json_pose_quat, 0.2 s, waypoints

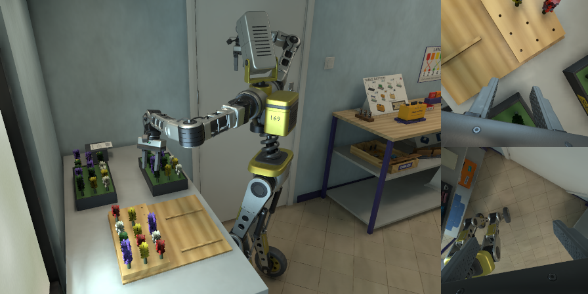R 297 -358 475, 0 0 -100, 0 -100 0, 110. L 350 442 190, -2 25 -97, 100 10 0, 48. Base. Camera -467 1410 839, 41 -81 -41, -89 -45 0
{"right": {"position": [0.297, -0.358, 0.475], "rotation": [0.000, -1.000, 0.000, 0.000], "gripper": 0.110}, "left": {"position": [0.350, 0.442, 0.190], "rotation": [0.094, -0.666, -0.735, -0.087], "gripper": 0.048}, "base": [0.000, 0.000, 0.000]}

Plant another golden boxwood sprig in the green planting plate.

{"right": {"rotation": [0.000, -1.000, 0.000, -0.001]}, "left": {"position": [0.337, 0.493, 0.181], "rotation": [0.095, -0.665, -0.735, -0.088]}}
